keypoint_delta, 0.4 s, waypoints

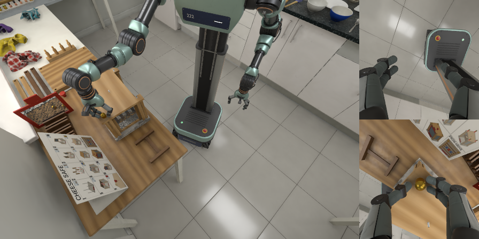R -375 693 443, 0 100 0, -100 0 9, 30, tips 0 -24 145, 12 22 146, -12 23 146. L 381 1003 711, 0 100 0, -92 0 39, 90, tips 0 54 145, 12 -53 147, -12 -53 147. Base. Camera 1734, -2 86 51, 100 2 0

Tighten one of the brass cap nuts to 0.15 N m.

R500500502487500543510500456t500500500i500500500m500500499 L500500500496500502504500498t500500501i500500500m500500500 B500500500
